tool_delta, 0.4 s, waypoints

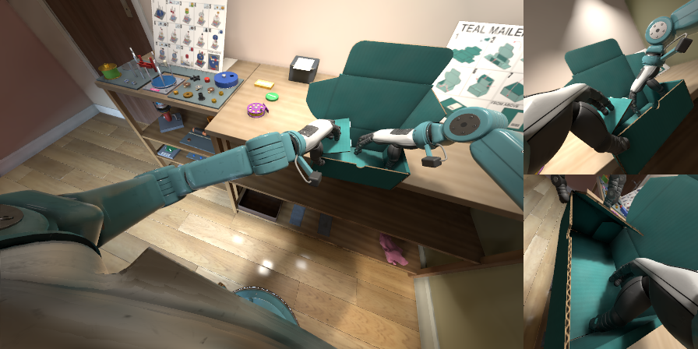R 341 414 354, 0 100 1, -57 -1 82, 78, tips 16 1 125, 21 94 125, 5 94 125. L 177 338 328, 55 80 22, -47 52 -71, 60, tips 16 -9 124, 21 -84 125, 4 -84 125. Base. Camera 1231, 0 81 58, 100 0 0

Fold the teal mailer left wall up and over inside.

R499495516500501500501t499499500i500500500m500500500 L500504516467492512499t500499500i501500500m500500500 B500500500
